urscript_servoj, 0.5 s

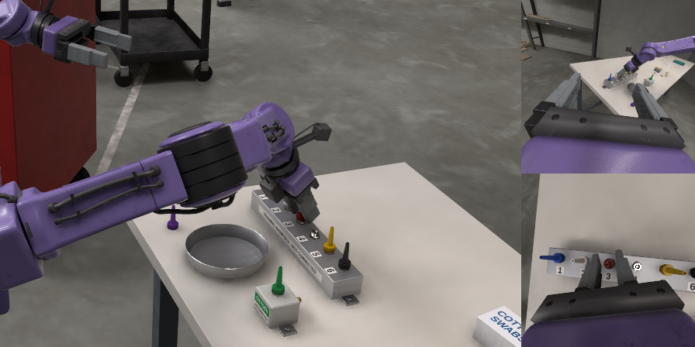R joints 110 11 59 76 76 56 38, 661 -4 61, 51 14 -85, 26 -97 0, 28. L joints 113 124 78 129 -19 -47 131, 427 357 241, 74 -67 -10, -67 -74 0, 94. Torso joints 652. Camera -23 -1131 819, 41 78 -47, 90 -43 8
servoj([1.9264, 0.1946, 1.0310, 1.3199, 1.3264, 0.9856, 0.6631]) # right
rq_move(179) # right
servoj([1.9659, 2.1599, 1.3611, 2.2593, -0.3378, -0.8179, 2.2851]) # left
rq_move(0) # left
set_torso([0.652])

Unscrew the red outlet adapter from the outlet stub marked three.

servoj([1.8934, -0.1937, 0.8922, 0.8799, 1.2920, 1.5202, 1.2372]) # right
servoj([1.9652, 2.1599, 1.3622, 2.2603, -0.3385, -0.8173, 2.2861]) # left
